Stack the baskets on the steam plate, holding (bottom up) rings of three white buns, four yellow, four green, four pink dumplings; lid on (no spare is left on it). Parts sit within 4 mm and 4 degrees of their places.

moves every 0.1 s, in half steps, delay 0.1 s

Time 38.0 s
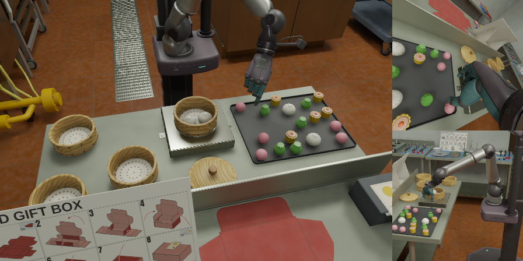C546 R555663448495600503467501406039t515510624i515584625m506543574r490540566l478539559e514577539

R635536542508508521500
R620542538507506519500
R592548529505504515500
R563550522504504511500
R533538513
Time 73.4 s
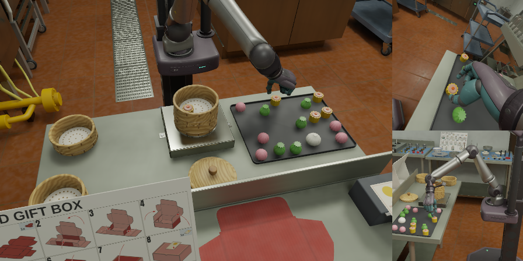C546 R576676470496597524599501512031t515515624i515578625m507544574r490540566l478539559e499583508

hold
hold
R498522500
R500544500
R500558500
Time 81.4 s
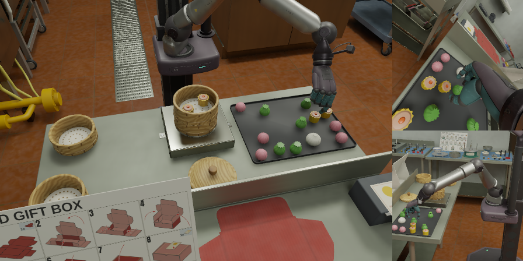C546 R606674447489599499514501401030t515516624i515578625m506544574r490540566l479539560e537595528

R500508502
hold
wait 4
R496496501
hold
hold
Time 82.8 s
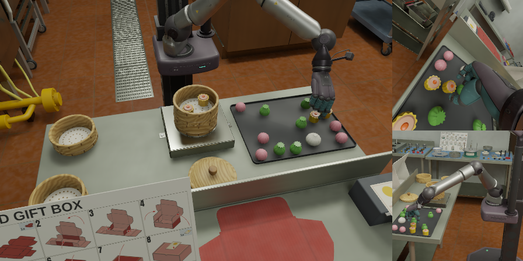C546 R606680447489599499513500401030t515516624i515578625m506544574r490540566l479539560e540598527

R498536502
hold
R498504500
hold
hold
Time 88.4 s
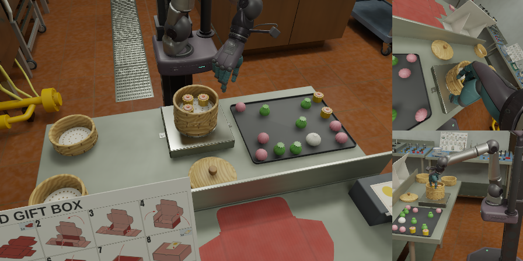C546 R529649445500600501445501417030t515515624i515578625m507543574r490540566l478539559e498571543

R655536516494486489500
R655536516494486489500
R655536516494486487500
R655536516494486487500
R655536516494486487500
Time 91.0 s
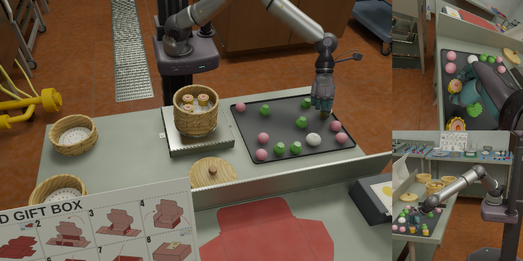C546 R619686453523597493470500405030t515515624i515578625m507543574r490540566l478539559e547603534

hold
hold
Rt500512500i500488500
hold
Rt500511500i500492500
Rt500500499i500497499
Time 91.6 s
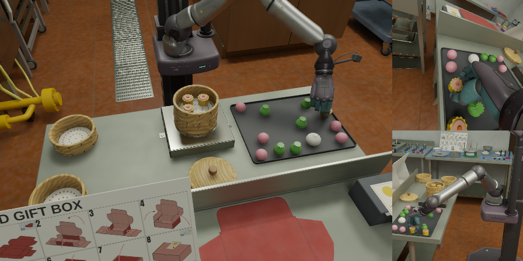C546 R619687453523597493470500405019t515523624i515570626m507543574r490540566l478539559e547604534

Rt501503499i501494498m500500498r500500498l501501499
Rm500500497r500500497l501501498
R496482501t501506499i501494499m500500497l501500497
R492452499t500506499i500496500m500500497r500500497l500500498
R466428494500504498500m500500497l500500498
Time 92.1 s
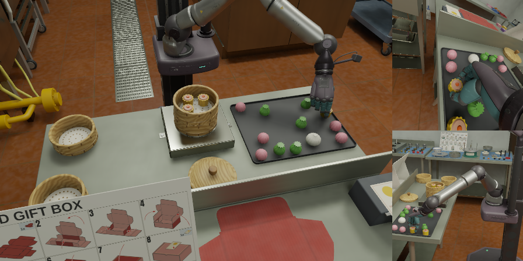C546 R619686453522597493470500405018t515522624i515568625m507544571r490540563l479539557e547603534

R425420486500508500500i500495499r500501498l500501498
R387426479500514500500
R364434475500516500500
R354440474500516500500
R352442475500518500500
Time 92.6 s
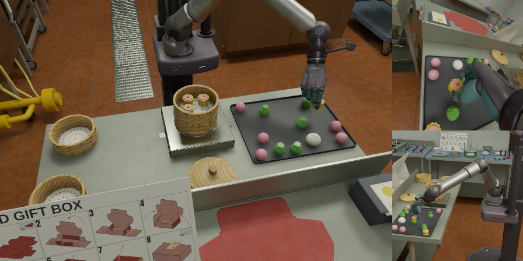C546 R604672450522597491464500407017t515523624i515568625m507544568r491541561l479540554e537592536

R350442475500518500500
R351442473500518500500
R349444473500518502500
R349444473500518502500
R351444473500518502500
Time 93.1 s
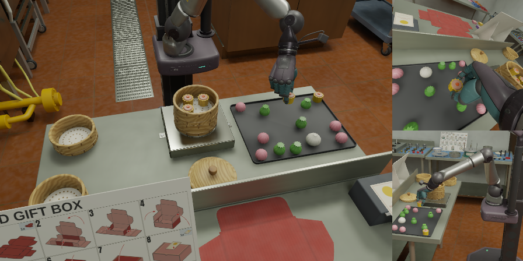C546 R573660443522597488453500412017t515523624i515567625m507544568r491541561l479540554e520579539

R351442473500518500500
R351442473500518500500
R351442473500518500500
R351444473500518500500
R351444473500518500500
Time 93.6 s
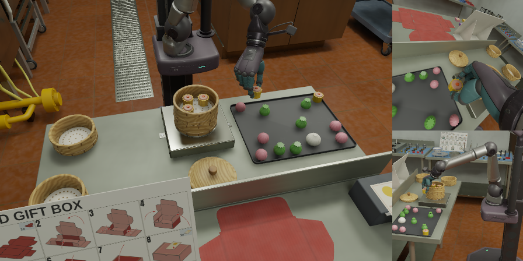C546 R543649437520597486442500419017t515524624i515567625m507544568r491541561l479540554e504572542

R350446475500518500500
R349448473500516500500
R366482476500516500500
R397538481500516502500
R436586491500514502500
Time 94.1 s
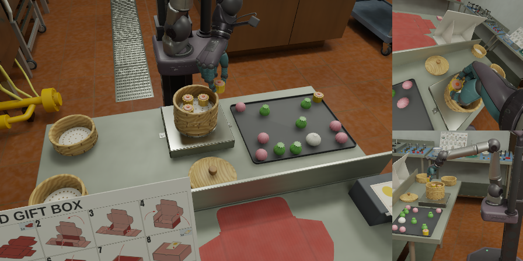C546 R513639431518597484433500426017t515524624i515567625m507544568r491541561l479540554e493569544

R467608497500510502500
R486602500
R494584501
R496558503
R498532502
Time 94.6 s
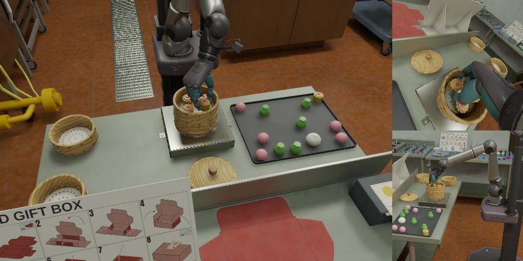C546 R505658429516597483428500431017t515524624i515567625m507544568r491541561l479540554e499571539

hold
R498502502
hold
hold
Rt499502500i500498500
R498500502t499500500i500499500
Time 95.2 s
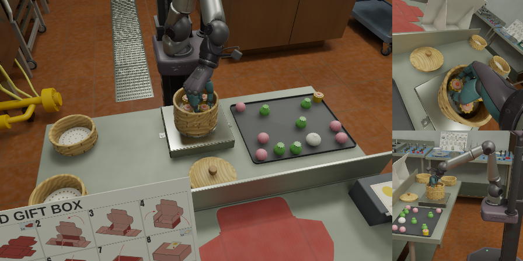C546 R505662429516597483428500431017t515524624i515567625m507544568r491541561l479540554e501572537

Rt500498500i500502500
R498494502t501496500i500504500
R498470500t501491500i500510500m500500502r500500501l500500501
R498444500t500494500r500499503l500499502
R498430500m499500504r500498503l500498503
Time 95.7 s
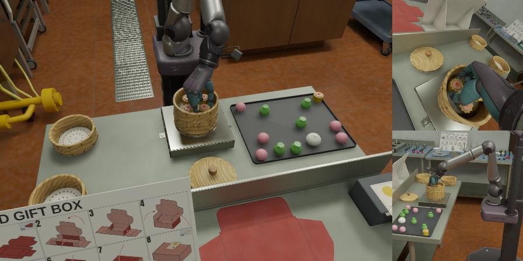C546 R505661429516597483428500431024t515519624i515573626m507543569r491541561l479540555e501572538

R496430503m499500504r500499503
R498450502l500500502
Rm500500502r499500502
Rl500500501
Rr500500501l500500501
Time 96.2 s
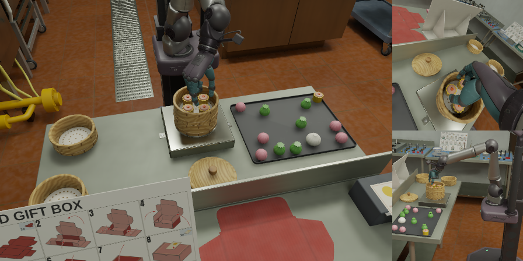C546 R505649429516597483428500431031t515515624i515578625m506543574r490540565l478539558e496570541

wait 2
Rt500499500i500501500m500500501
Rt500493501i501508501m500501511r500499505l501500502
Rt500484501i503515501m499511532r499501524l502498514
Rt500478500i505522499m498540546r496527550l499510538
Rt500480498i505519498m498559536r497558548l493541546
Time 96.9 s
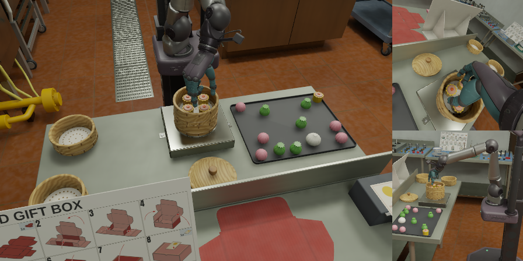C546 R505649429516597483428500431051t515504625i517591627m505548599r490538583l480536569e496570541

Rm499550516r499558527l491561527
Rm500523502r501540504l495549505
Rm500508500r500517498l499525494
Rm500503500r500508499l501509496
Rl500506497
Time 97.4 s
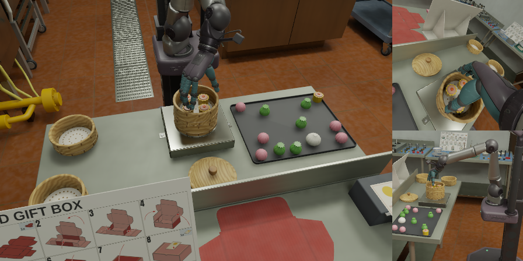C546 R505649429516597483428500431096t515488623i521604625m504605626r488605622l472600605e496570541

Rr500501500
R480494501500502500500t500516502i500488501m500489500r500488500l500493504
R451486500500504502500m500488500
R415484498501508506500t500513501i500489500m500489500r500489500l501491504
R382488496502512510500t500508499i500491499m500489499r500488500l501492503
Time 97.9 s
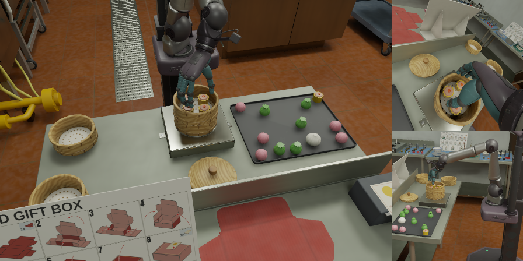C546 R501648429515597483427499432077t515502625i521592626m504595626r488596622l472596606e495570541

R359498496502516512500t500508499i500490499m500488499r500488500l500492502
R349504495502518514500t500510500i500489500m500488500r500488500l500485501
R345510496503518516500t500510500m500488500r500489500
R345512496503518516500t500504500i500498500m500500501r500495500l500495500
R345512496503518516500i500496500m500497500r500496500l500498500
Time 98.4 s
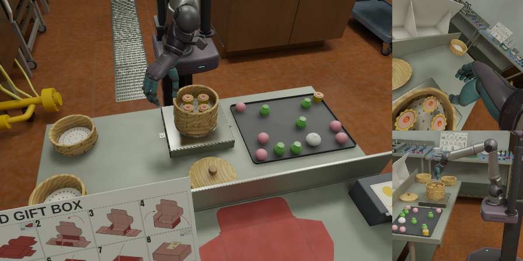C546 R472648428505599483420494440047t515516625i521578626m504578625r488578622l473578609e493570539

R345512496503520516500i500499500m500499500
R347514496503520518500t500504500i500497500
R347516496503520518500t500503500m500497500
R347522496503518518500t500504500i500497500m500499500
R349530495503518516500t500500499i501500500
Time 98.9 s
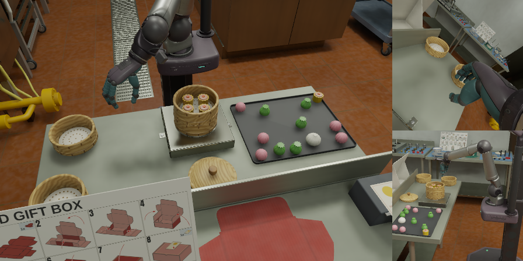C546 R440652426491599486414485451042t515518624i521575625m504576625r488576622l473577609e495573529

R363544495503518516500t500501500i501500500m500499500
R384562497502518514500t500499500
R413572499502514512500
R443576502502510510500
R470562501
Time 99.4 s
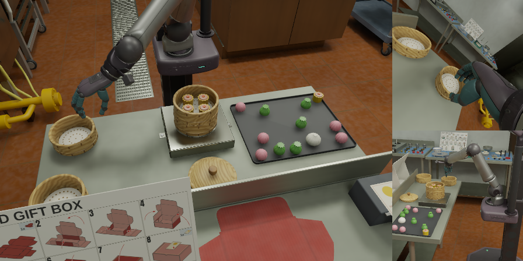C546 R415663425480598490411478461041t515519624i522575625m504575625r488575622l473577609e496580510

R488538502501504504500
hold
hold
hold
hold
hold
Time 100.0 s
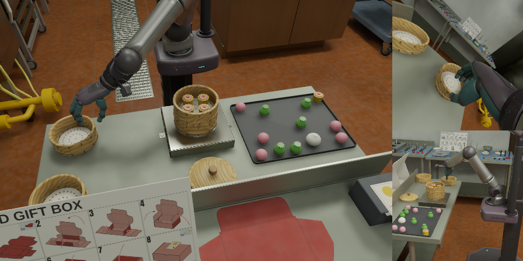C546 R412669425478597491410476463041t515518624i522575625m504575625r488575622l473577609e498585503

hold
R500500502
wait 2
R502528502t500505500i499495500m500495500r500495500l500494500
R504556499
R504574499i500495500m500495500r500495500l500494500
R500570502t500504500i500495500m500496500r500496500
R499548504t500504500l500498500
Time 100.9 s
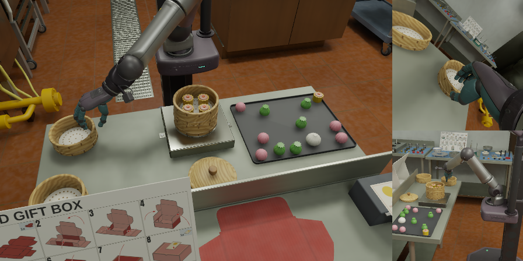C546 R413676425478597491410476463032t515523624i521570625m504570625r488571622l472571609e500589499

Rt500502500i500499500m500499500
Rt500504499i500497499m500498499
Rt500501500i501500500m500499500
Ri500501500
Ri500501500
Rt500504500i500496500m500495500r500495500l500495500
Ri500496500
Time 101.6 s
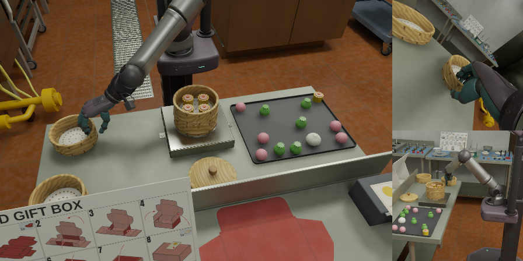C546 R413682425478597491410476463025t515527624i521567625m504566625r488568622l472570609e501592496

Rt500504500i500496500m500495500r500495500l500495500
Rt500504500i500495500m500495500r500495500l500495500
Rm500495500r500495500l500495500
Rt500504500i500495500m500495500r500494500l500495500
Rt500504500i500495500m500495500r500494500l500495500
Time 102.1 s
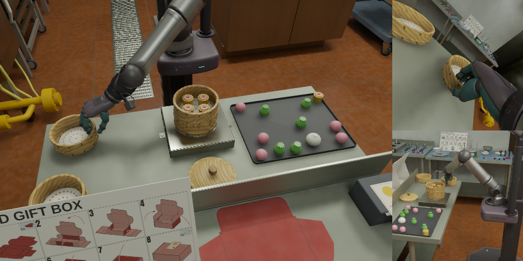C546 R413682425478597491410476463011t515533624i521560625m504558625r488560622l472561609e501592496

Rt500499500i500495500m500495500r500494500l501500500
Rt500501500i500499500m500499500r500495500l501499500
Rt500510497i499495498m500499499
Rt501518494i499492497m500498498
Rt501520493i499491496m500497498r500497498
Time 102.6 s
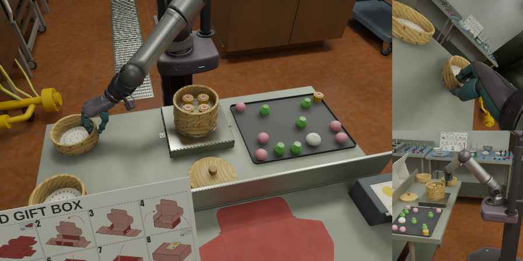C546 R413682425478597491410476463006t516534625i521557626m504553625r488552622l473559609e501592496

R500484502i499489496m500496498r500496498l500498499
R502458502
R511426502t501518493i500488495
R525400502t501519493i500487495
R546388506t501520492i500486494
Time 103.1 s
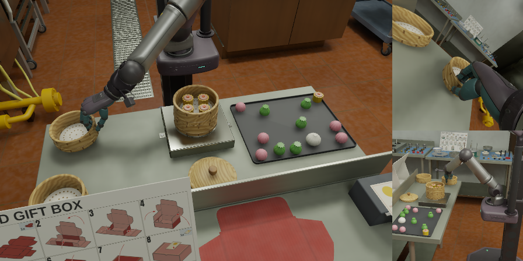C546 R413677425478597491410476463003t516536624i520558626m504552624r487551622l473557609e500589499

R566388509t500520492i499487495
R587402512
R604418513
R618436514
R626452515
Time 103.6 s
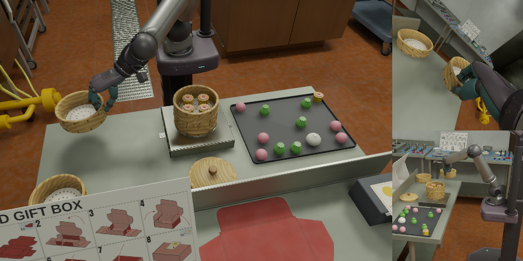C546 R427656427478597491410476463003t516537624i520558626m504552624r487551622l473557609e504580515

R631462516
R633468516
R633470516
R633470516t499519493i500486495r501496499l500500501
R633470516500500500500e517496542
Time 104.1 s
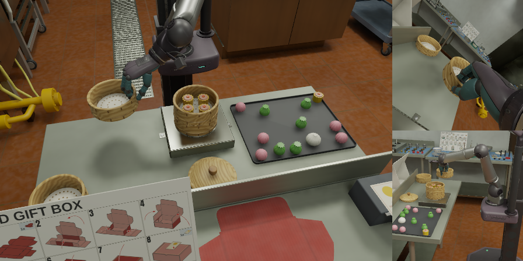C546 R454648430478597491410476463003t516537624i520558626m504552624r487551622l473557609e510577529

R633470516
R633470518l500498499
R633470516
R633472516
R633474516
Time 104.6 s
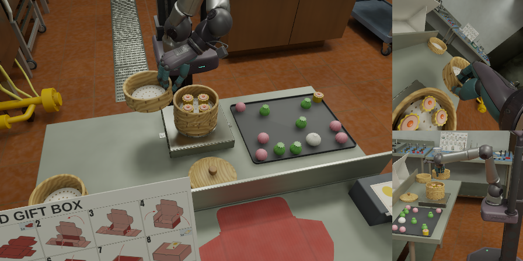C546 R482642433478597491410476463003t516536624i520557626m504552624r487550622l473556609e515577537

R631480516
R627486517
R610502516
R585520512t498520492l500500501
R554526507
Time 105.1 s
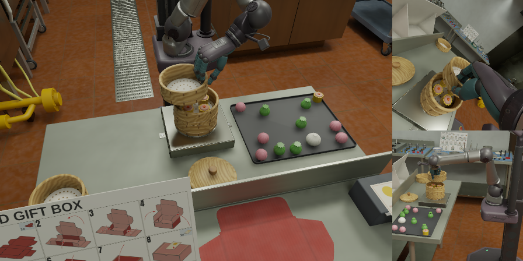C546 R509638436478597491410476463003t516536624i520557626m504552624r487550622l472556609e523581538

R527520505
Rl500498499
hold
hold
hold
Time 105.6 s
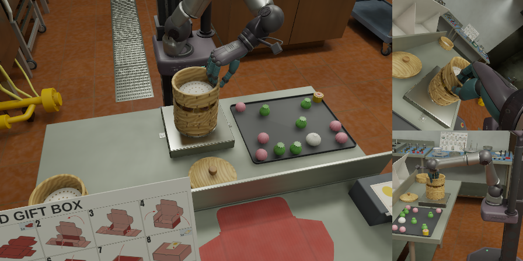C546 R516642437478597491410476463003t516536624i520557626m504552624r487550622l472556609e526583538

hold
R496498501
R494498501
hold
Rt497519492
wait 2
R497508496
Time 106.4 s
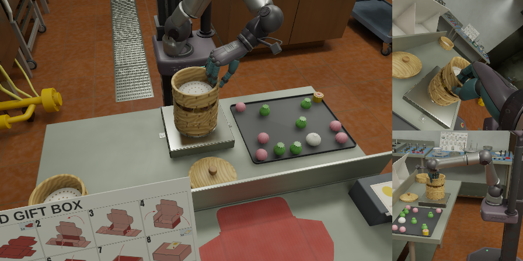C546 R516642437478597491410476463003t515536624i520557626m504552624r487550622l472556609e526583538

R499518494
R499528494
R497528496
R498520500
R498510500
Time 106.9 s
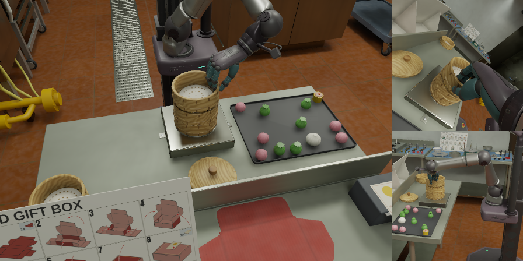C546 R516646436478597491410476463003t515536624i520557626m504552624r487550622l472556609e527584537

hold
hold
Rt497519493i501485494l499500500
hold
R496500503t498510497i500492498m500499500r500498499
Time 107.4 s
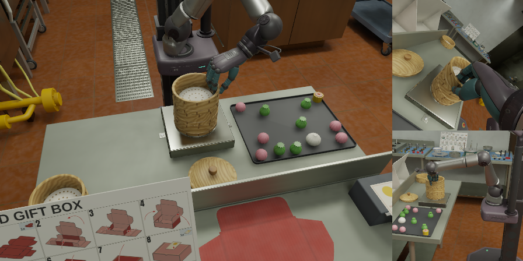C546 R516647436478597491410476463004t515536624i522557626m504552624r487550622l472556609e528585536

Rt500501500i499500500m500501500r499500500l500499500
Rt500499500i499502500m500503500r500502500l500501500
R498500500t500497500i498505500m500504500r501504500l500502500
R498498500t499491499i499510499m500512500r501515499l500512500
R498496500t499488499i499511499m500513500r500516500l500510500
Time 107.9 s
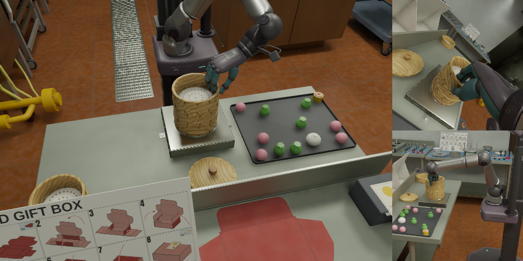C546 R516648436478597491410476463011t516533624i520561626m504556624r488554622l472558609e528585537

R496480503t500493500i501506500m500510501r500511500l500508500
R496456503t500498500r500506500l501505500
R498432502i501499500
R498422500t500501500m500501500r500501500
R498432500
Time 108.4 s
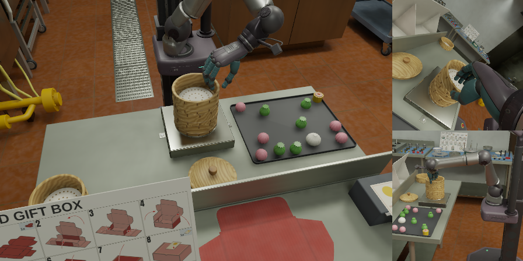C546 R516640436478597491410476463029t515525624i521568626m504568625r488569622l473571609e526583537

R496456501
hold
hold
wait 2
Rt500499501i500502501m500499500
Rt500492502i499511502m501493496r500495497l500499500
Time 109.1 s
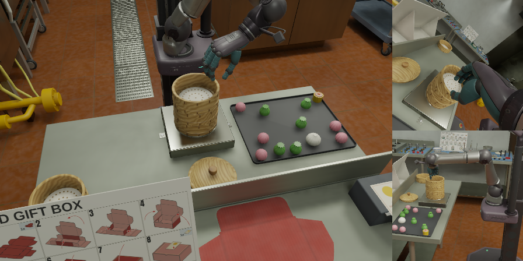C546 R516633435478597491410476463029t515525624i521568625m504568625r488569622l473571609e524582537

Rt500479502i497524502m501479477r501481485l502486495
Rt500471500i495531498m502477461r502471464l506472480
Rt500472497i498524496m499486460r502479455l506472462
Ri498514496m501496475r501493464l504485459
Ri497505498m501500489r501500485l501496475
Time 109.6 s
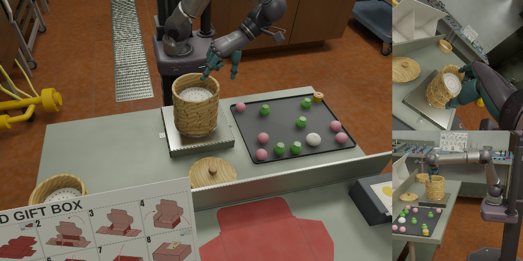C546 R516633435478597491410476463066t515492624i518603625m505543581r490539578l479539579e524582537

Rm501500496l500500491
Rr500500498l500500498
Ri500501500m500500499r500500498l500500498
Rr500500498
Rr500500498
R512502508500496500500t500516501i500489501r500501498l500501499
R538508520502490500500i500484501l500501499
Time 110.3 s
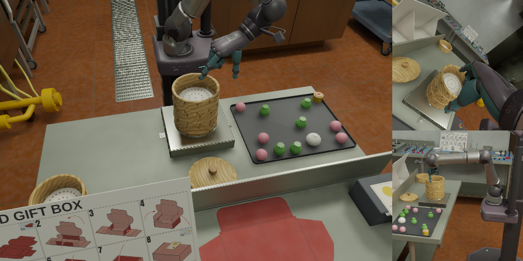C546 R516633435478597491410476463072t515488623i515605624m506544575r490539567l479538561e524582537

R569520533508476499500t500513501i500485501
R590538541512462498500t500512500i500487500
R603554547516450497500t500505500i500496500
R608566551517444495500t500511500i500490500m500500498r500500498l500500498
R610572550517442495500t500504500i500496500m500500499r499500500l500500499
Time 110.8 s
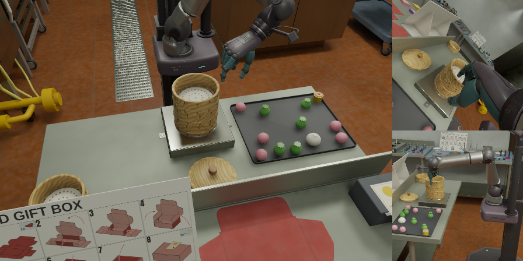C546 R529639441480598493418479446040t515509625i515584625m506544575r490540566l479539560e524581542

R608576549517440495500t500503500r500500501l500500501
R603580547517440495500t500505499i500494499r500500501l501500500
R597588546519440495500t500500499i500501500m500500501l500500501
R586594540517444495500t500499500i500502500
R570598533516446497500
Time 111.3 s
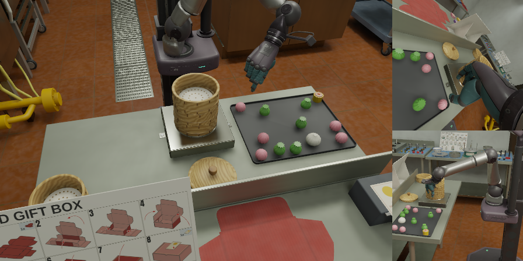C546 R552655451484599498448490415029t515516624i515577625m506544574r490540566l479539559e523580547

R551594524514454498500
R531586515511464496500
R516564509508478497500
R505536505
hold
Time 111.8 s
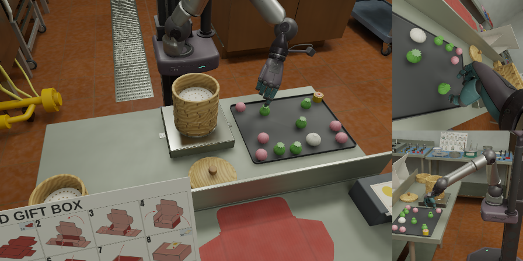C546 R563674456486599503476499403033t515514624i515580625m506544574r490540566l478539560e525582545

hold
hold
hold
R498522500
R498544500
R498560502
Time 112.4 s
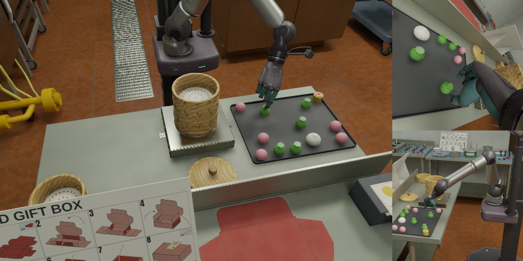C546 R563676456486599503478500403033t515514624i515580625m506544574r490540566l478539560e526582544

R500556502
R498538502
hold
hold
hold
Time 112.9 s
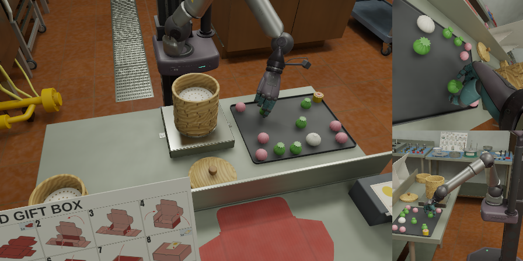C546 R563686456486599503477500403033t515514624i515580625m506544574r490540566l478539560e531586543

hold
Rt500512500i500488500
hold
Rt500511500i500489500
Rt500502499i500498499m500500499l501500499
Rt501503499i501497499m500500497r500500497l501500497
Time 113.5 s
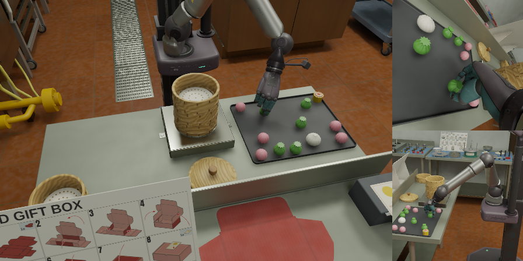C546 R563686456486599503477500403019t515523625i515571625m506544574r490540566l479539560e531586543

Rt501506499i501494499
R496480501m500500497r500500497l500500497
R496448501t500505499m500500497r500500497l500500498
R491406497500490500500m500500497l500501498
R485372496500474500500m500500497r500501498
R470352491500462500500t500505499l500501499
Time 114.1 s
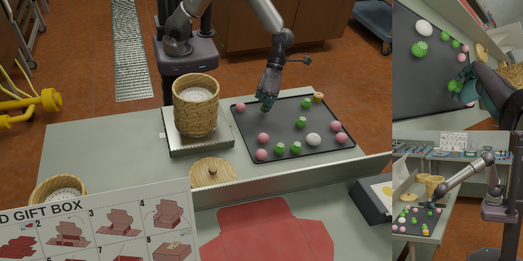C546 R563680456486599503478500402018t515524624i516569625m506544569r490540561l479540556e528583544

R453344486500454500500
R431352477500450500500
R409366469500450500500
R388388460500448500500
R370412453500448500500
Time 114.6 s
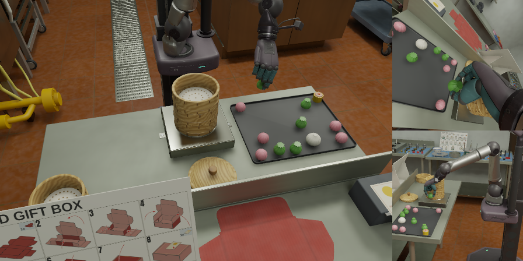C546 R553650452486599499509500400017t515524624i516569625m506544567r490541560l478541555e502571546

R357432447500448500500
R351446446500448500500
R346454443500450500500
R344460443498448500500
R344476443498448498500
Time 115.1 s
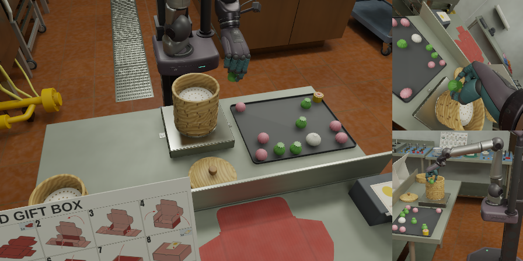C546 R525636441487599495544501410017t515524624i516569625m506544567r490541560l478541555e485568548

R349502445498448498500
R370534451498456498500
R402566462498468500500e528514428
R437580476498482500500
R466578490
